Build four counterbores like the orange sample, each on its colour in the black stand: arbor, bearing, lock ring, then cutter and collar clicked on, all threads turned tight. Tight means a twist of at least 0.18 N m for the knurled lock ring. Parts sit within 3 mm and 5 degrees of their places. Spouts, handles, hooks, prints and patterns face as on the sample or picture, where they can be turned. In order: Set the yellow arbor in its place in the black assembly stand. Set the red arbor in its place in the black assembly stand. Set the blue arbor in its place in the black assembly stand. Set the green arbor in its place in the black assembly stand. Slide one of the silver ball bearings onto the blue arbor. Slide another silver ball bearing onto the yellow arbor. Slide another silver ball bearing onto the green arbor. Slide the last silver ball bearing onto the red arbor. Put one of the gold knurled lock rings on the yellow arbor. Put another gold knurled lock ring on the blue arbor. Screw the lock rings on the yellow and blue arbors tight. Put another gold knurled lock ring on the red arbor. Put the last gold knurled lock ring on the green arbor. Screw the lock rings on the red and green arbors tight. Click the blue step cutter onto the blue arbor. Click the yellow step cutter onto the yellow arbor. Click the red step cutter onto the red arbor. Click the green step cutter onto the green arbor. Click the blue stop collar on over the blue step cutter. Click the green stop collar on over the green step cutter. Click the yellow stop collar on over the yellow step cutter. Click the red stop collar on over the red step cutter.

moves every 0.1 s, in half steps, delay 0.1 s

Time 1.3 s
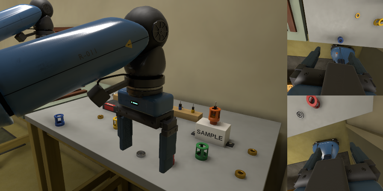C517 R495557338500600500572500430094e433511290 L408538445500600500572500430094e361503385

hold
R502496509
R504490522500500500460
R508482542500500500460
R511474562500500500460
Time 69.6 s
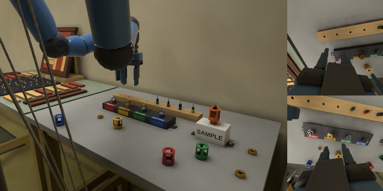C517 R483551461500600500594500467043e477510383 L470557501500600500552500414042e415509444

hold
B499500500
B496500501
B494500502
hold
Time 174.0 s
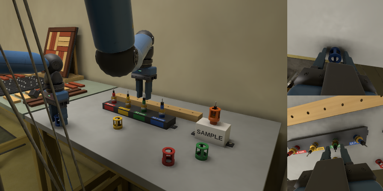C517 R497564453500600500578500437033e480512376 L413585438500600500577500437054e357505385

L500502500
L498500499500500500460
L500500500500500500460
R500500500 L500500500500500500460
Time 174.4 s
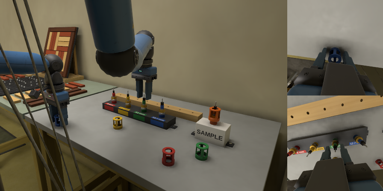C517 R497564453500600500578500437033e480512376 L413585438500600500577500437054e357505385

hold
L500500500500500500460
L500500500500500500465
R500496500
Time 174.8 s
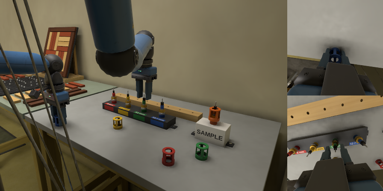C517 R497564453500600500578500437033e480512376 L413585438500600500577500437035e357505385

R500484500
R501470498
R508458488
R516454474500500500520
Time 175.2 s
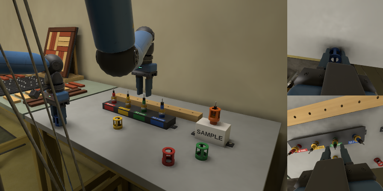C517 R498559453500600500578500437033e480512376 L413585438500600500577500437035e357505385

R527470452
R537488432 L500496500
R545502417 L504484499500498500500
R548510414 L513472500500496500500
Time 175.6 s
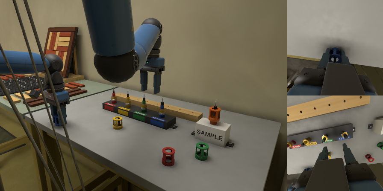C517 R505554441500600501578500437053e480514369 L413584438500600500577500437035e357505385

R546512414 L539470501500494500500
R546512414 L567470499500490500500
R548514416 L585470500500488500500
R550514417 L596472501500486500500
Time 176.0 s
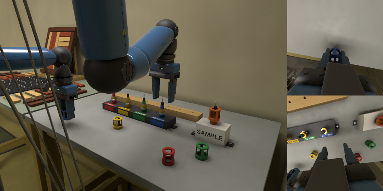C517 R515556421500600501578501437053e477516355 L424578438500600500581500442035e357508393

R550514415 L600472500498484499500
R549512412 L601472498498482499500
R549512412 L601472498500482500500
R548516414 L600470500500480500500
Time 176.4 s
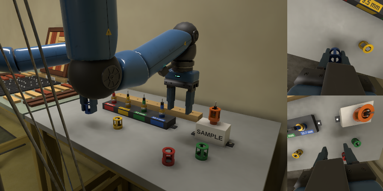C517 R526559402499600501578501437053e472517347 L446571438500600500588500453035e370514408

R547524418 L600470500501480498500
R543534425 L600472500501480498500
R534546441 L599472502498480499500
R522552461 L599470502498480499500
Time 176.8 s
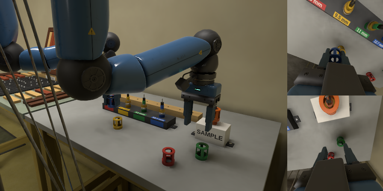C517 R536566385500600501578501437053e468517345 L469565439500600500594500467035e390517416

R512544481 L600470500501482498500
R504532493 L601472498500482500500
R502516499 L598472500500482500500
R500504500 L598470500501482498500
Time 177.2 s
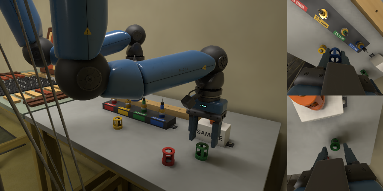C517 R538574381500600500578500437053e467516345 L492559439499600500598501481035e412514421

L592474500501484498500
L584480500501486498500
L563500500501488498500
L542522500500490500500
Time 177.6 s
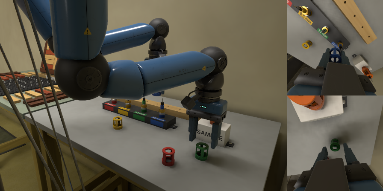C517 R538575381500600500578500437053e467516345 L511554439500600500600500493035e432506424

L518544501
L504558501499498498500
L500552500
L498534499
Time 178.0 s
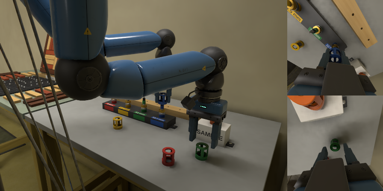C517 R538575381500600500578500437053e467516345 L515565439500600500600500497035e437503424

L498516499
hold
L500500500
hold
L500500500
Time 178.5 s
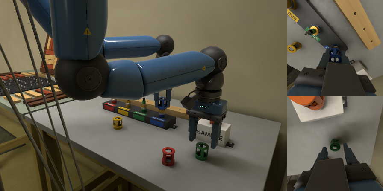C517 R538575381500600500578500437053e467516345 L515568439500600500600500497035e436503424

L500504500
L500508500
L500510500
L500510500502506501500
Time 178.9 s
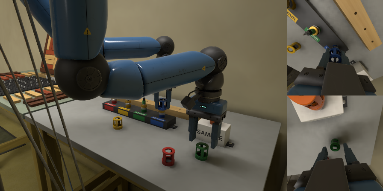C517 R538574381500600500578500437053e467516345 L515569439500600500600500497035e437503425

L500510500502530501500
L500510500500554500500
L500506500500566500500
L500504500500568500500
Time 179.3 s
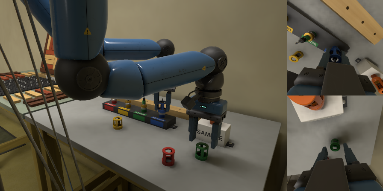C517 R538574381500600500578500437053e467516345 L515572439500600500597500475035e437503424

L498502499500568500500
L498502499500568500500
L500502500500568500500
L499504502500568500500
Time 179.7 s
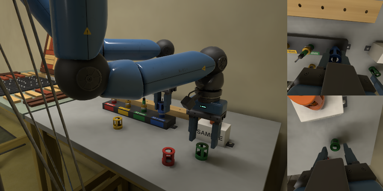C517 R538574381500600500578500437053e467516345 L515572439500600500566500425035e437503424

L499504502500568500500
L500502500500570500500
L500502500500570500500
L500500500500564500500
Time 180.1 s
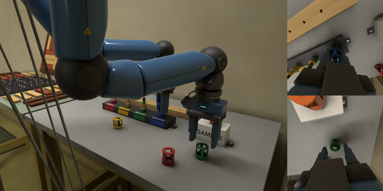C517 R538575381500600500578500437053e467516345 L515573439500600500519500402035e437503425

L500500500500538500500
L500500500500512500500
hold
L500498500
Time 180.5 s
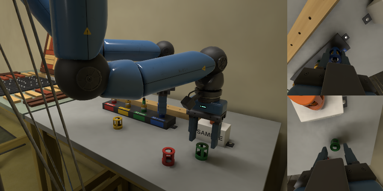C517 R538574381500600500578500437053e467516345 L515573439500600500495500400035e437503425

hold
L500502500
L500506500
L500512500
L498516499
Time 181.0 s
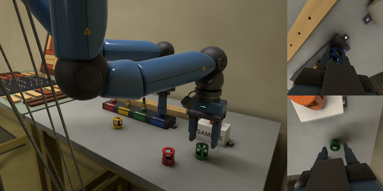C517 R538574381500600500578500437053e467516345 L515574439500600500495500400035e437502425

L498522499
L498526499
L498528499
hold
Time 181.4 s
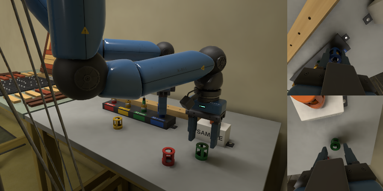C517 R538574381500600500578500437053e467516345 L515574439500600500495500400035e438502425

L498520499
L498510499
L498502499
L498494499
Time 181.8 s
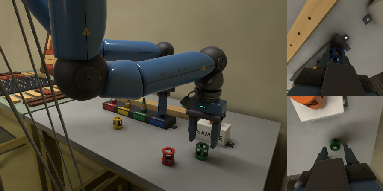C517 R538575381500600500578500437053e467517345 L515574439500600500495500400035e438502425

L498488499
L498484499
L498488499
hold
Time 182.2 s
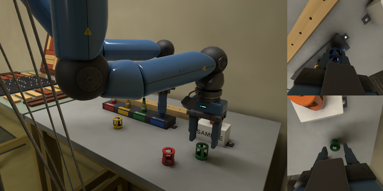C517 R538574381500600500578500437053e467517345 L515572439500600500495500400035e437503425

hold
R500518500 L500506500
R498534499 L500514500
R498534499 L500512500
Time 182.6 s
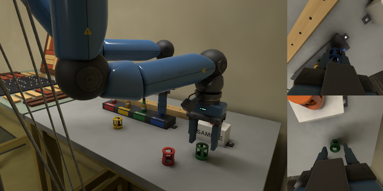C517 R538577381500600500578500437053e467516345 L515573439500600500495500400035e437503425

R498530499 L500506500500500500519
R500524500
R500518500
R500512500
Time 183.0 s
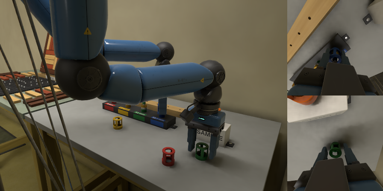C517 R538583381500600500578500437053e467516345 L515574439500600500495500400035e438502425

R500508500 L498502499
hold
R500500500
R500498500500500500460
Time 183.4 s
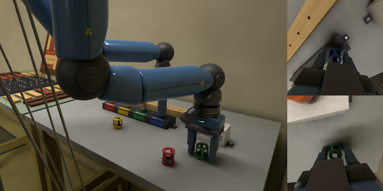C517 R538585381500600500578500437053e467517345 L515575439500600500495500400054e437503425

R500500500500500500460
R500500500500500500460
hold
hold
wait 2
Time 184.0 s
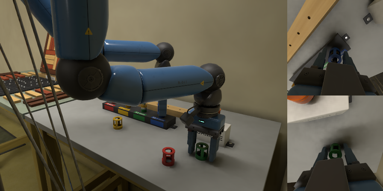C517 R538585381500600500578500437053e467517345 L515575439500600500495500400054e437503425

hold
R500500500500500500460
R500500500500500500464
L500496500
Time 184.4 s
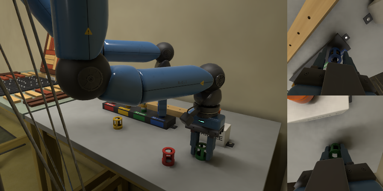C517 R538585381500600500578500437035e467517345 L515575439500600500495500400054e437503425

L500484500
L500468500
L496452499500498500500
L487444496500494500500
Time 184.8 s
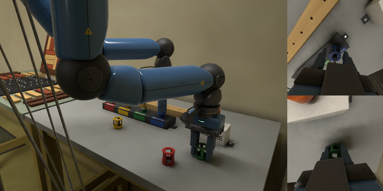C517 R538585381500600500578500437035e467516345 L515569439500600500495500400054e437503425

L461458492500490500500
R500496500 L435476487500484500500
R499484502 L417496484500480500500
R496468505 L405510482499478502500
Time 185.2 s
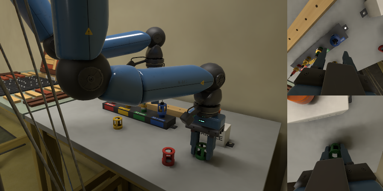C517 R538584381500600500578500437035e467517345 L505561437501600500505500400054e428508423

R488454519500496500500 L401518481499478502500
R476446539500492500500 L401518481500476500500
R465452561500492500500 L401516481500476500500
R456462577500492500500 L401516481499476502500
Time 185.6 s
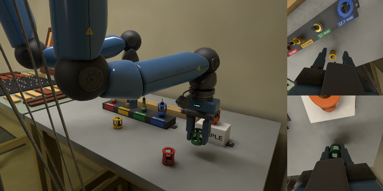C517 R535574387501600500580500440035e467516344 L483565433501600500523500403054e407515419

R454468584499490502500 L403518482499476502500
R454472586499490502500 L405518482500476500500
R454474586502488501500 L417514486500478500500
R454474586502488501500 L431512488499480502500
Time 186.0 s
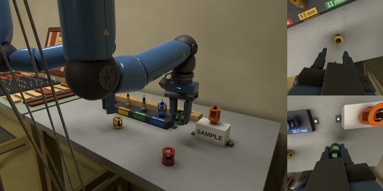C517 R524567406501600499584499446035e471517346 L461568429501600500541500409054e385517415

R454474584501488502500 L449508489499484502500
R454472584501488502500 L467506492500486500500
R454474586500488500500 L484504497
R454474586500488500500
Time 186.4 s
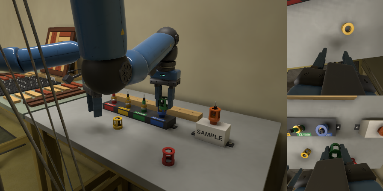C517 R514561424500600500589500454035e476517354 L451570427500600500551500414054e373515413

R454472586501490502500
R454472584501490502500
R456476577500490500500
R461484568500492500500
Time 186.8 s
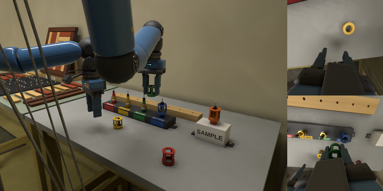C517 R503555443500600500592500462035e480514367 L451570427500600500551500414054e372515413

R473504550502494501500
R483526530502494501500
R492546514
R499558502
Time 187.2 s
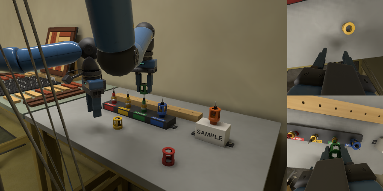C517 R497558453500600500594500467035e480512376 L451570427500600500551500414054e372515413

R501550498
R501534498
R500516500
hold
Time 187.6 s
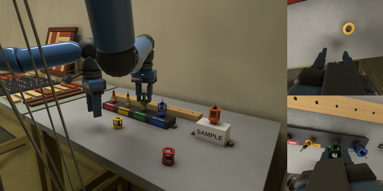C517 R498568453500600500594500466035e480512375 L451570427500600500551500414054e373515413

hold
hold
R500502500
R500508500
R500510500
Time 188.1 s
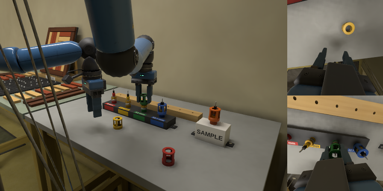C517 R498569453500600500594500466035e480512375 L451570427500600500551500414054e373515413

R500512500500504500500
R500512500500528500500
R500510500500556500500
R501506498500566500500
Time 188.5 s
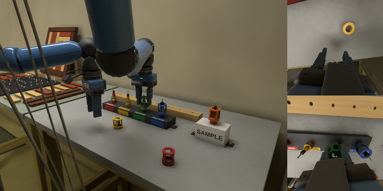C517 R498571453500600500588500452035e480512375 L451570427500600500551500414054e373515413

R501502498500568500500
R500502500500568500500
R498502499500568500500
R498502499500568500500
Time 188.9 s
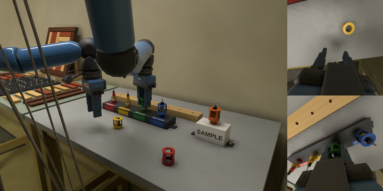C517 R498572453500600500552500415035e480512375 L451570427500600500551500414054e373515413

R500502500500568500500
R500502500500568500500
R500502500500568500500
R500500500500568500500
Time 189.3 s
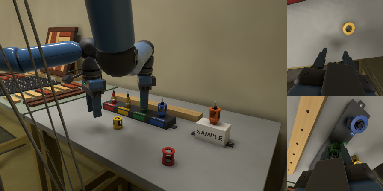C517 R498573453500600500502500400035e480512375 L451570427500600500551500414054e373515413

R500500500500562500500
R500500500500538500500
hold
R500500500500502500500
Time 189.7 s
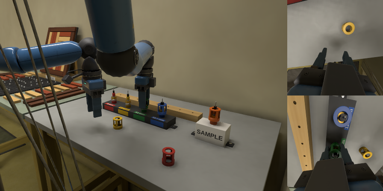C517 R498573453500600500466500406035e480512376 L451570427500600500551500414054e373515413

hold
hold
R500502500
R500506500
R500512500
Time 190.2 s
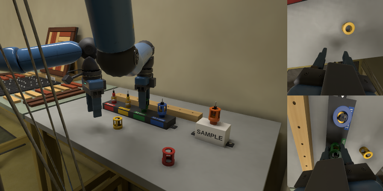C517 R498574453500600500466499406035e480512376 L451570427500600500551500414054e373515413

R500516500
R500522500
R501528498500500500500
R501530498
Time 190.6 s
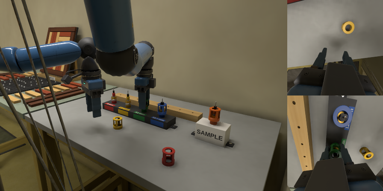C517 R498574453500600500466500406035e480512376 L451570426500600500551500414054e373515413

R501524498
R501510498
R501500498
R501492498
